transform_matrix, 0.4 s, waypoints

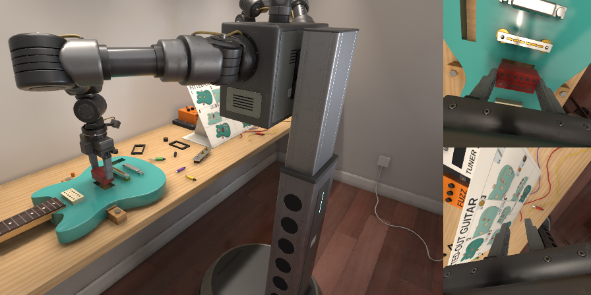R 399 -349 310, 0 0 -100, -74 -67 0, 28. L 385 444 96, 0 0 -100, -100 0 0, 67. Base. Camera -387 849 560, 54 -72 -43, -79 -61 3
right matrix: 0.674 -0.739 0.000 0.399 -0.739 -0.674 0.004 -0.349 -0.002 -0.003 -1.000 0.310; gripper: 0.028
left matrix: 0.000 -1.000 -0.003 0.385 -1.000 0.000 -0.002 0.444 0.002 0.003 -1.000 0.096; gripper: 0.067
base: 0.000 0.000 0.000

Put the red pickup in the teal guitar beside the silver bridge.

right matrix: 0.674 -0.739 0.000 0.400 -0.739 -0.674 0.004 -0.350 -0.003 -0.003 -1.000 0.310
left matrix: -0.003 -1.000 -0.003 0.386 -1.000 0.003 -0.001 0.443 0.001 0.003 -1.000 0.091; gripper: 0.058
